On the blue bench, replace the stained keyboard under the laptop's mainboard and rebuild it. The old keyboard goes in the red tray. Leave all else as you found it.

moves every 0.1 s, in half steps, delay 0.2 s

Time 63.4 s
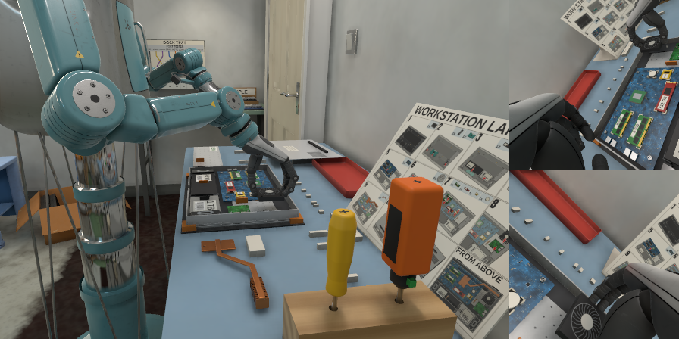C517 R505567432500600500599500515053t515512624i521580625m504580625e433514372 L470545508500600500404500527011t518472606i517435607m506456574e392512561

R516502409
R516502407
R518500407
R518500407500498500500e502454444
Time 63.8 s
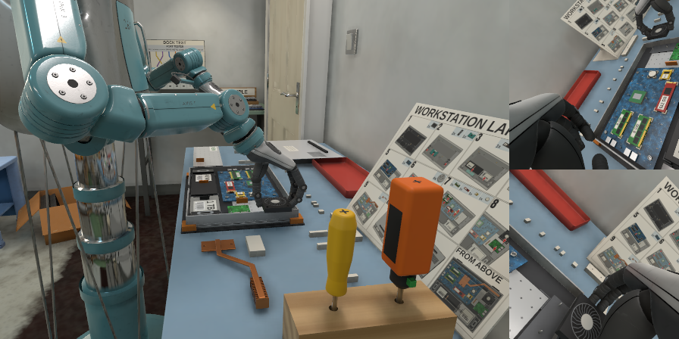C517 R507567419500600500599500515053t515512624i521580625m504580625e432508362 L470545508500600500404500527011t518472606i517435607m506456574e392512561

R518502407
R516506411
R513518427
R510532445
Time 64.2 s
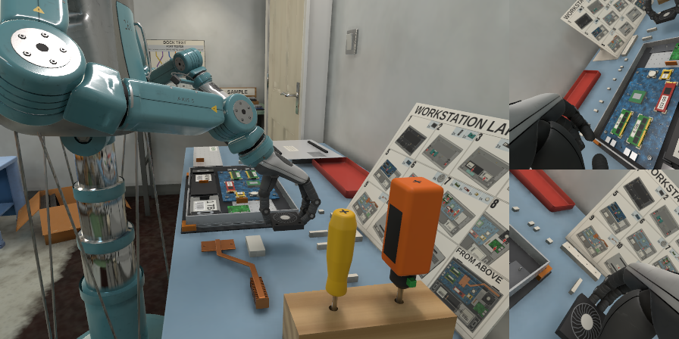C517 R511568399500600500599500516053t515512624i521580625m504580625e431499350 L470545508500600500404500527011t518472606i517435607m506456574e392512561

R506544470
R503548490
R500540500
R500528500
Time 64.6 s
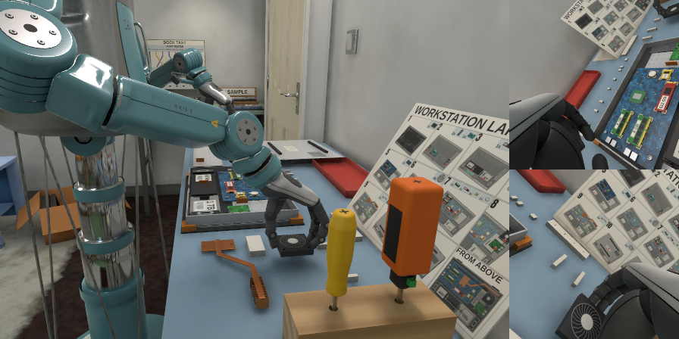C517 R514574385500600500599500516053t515512624i521580625m504580625e431496348 L470545508500600500404500527011t518472606i517435607m506456574e393512561

R500514502
hold
hold
hold
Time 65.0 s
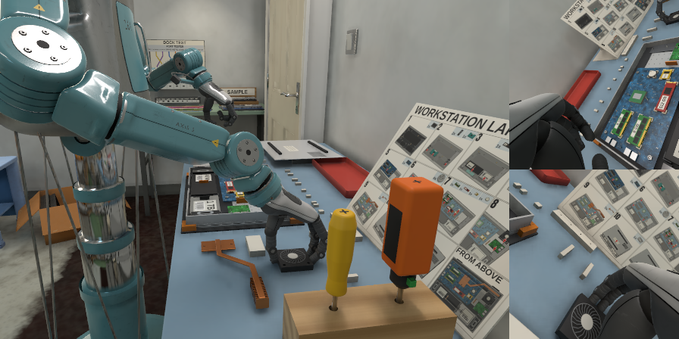C517 R514580385500600500599500516053t515512624i521580625m504580625e432500351 L470545508500600500404500527011t518472606i517435607m506456574e393512561

Rt501508500i500494500m500497500
Rt499500500i500499500m500499500
Rt500499500i500501500m500501500
Rt500499500i500502500m500502500
Rt500499500i500503500m500503500
Rt500498500i500503500m500503500
Rt500497500i500503500m500503500
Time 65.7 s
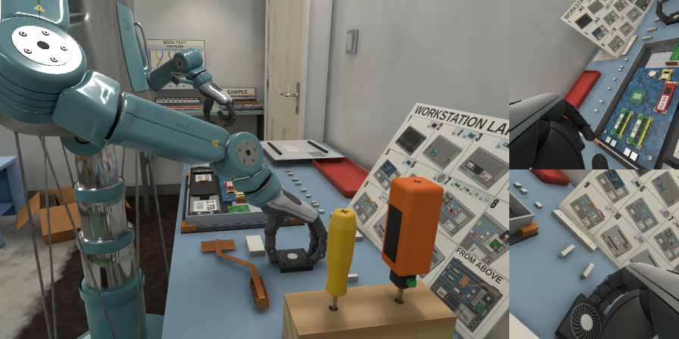C517 R514580385500600500599500516057t515510624i521581625m504581625e432500351 L470545508500600500404500527011t518472606i517435607m506456574e393512561

Rt500498500i500503500m500503500
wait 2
R500490498
R500474498
R500460500
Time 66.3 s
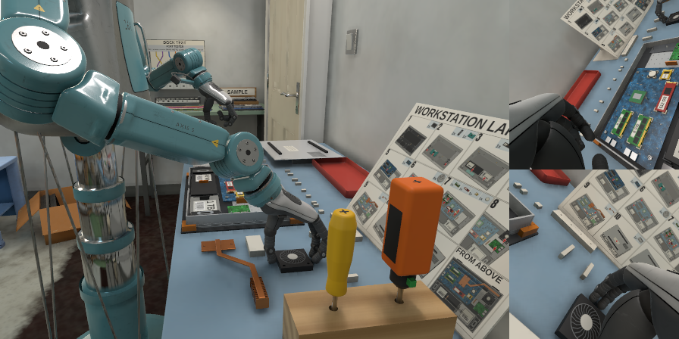C517 R514580385500600500599500516064t515507625i521586626m504586625e432500351 L470545508500600500404500527011t518472606i517435607m506456574e393512561

R500456500
R500464500
R500480500
R500492500
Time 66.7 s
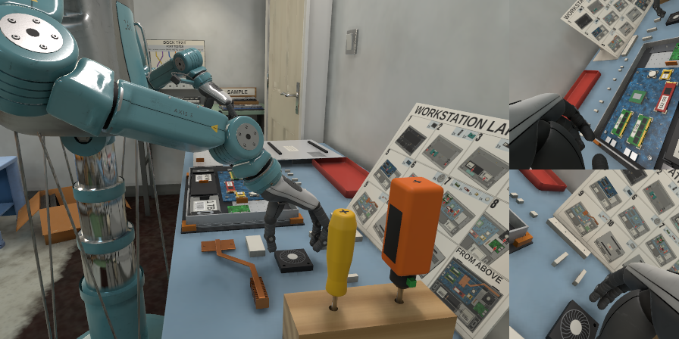C517 R514573385501600500599499516064t515507625i521586626m504586625e431496348 L470545508500600500404500527011t518472606i517435607m506456574e393512561

hold
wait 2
Ri500501500m500499500
Rt500496501i498506501m500488496
Rt500489500i496513500m501467479
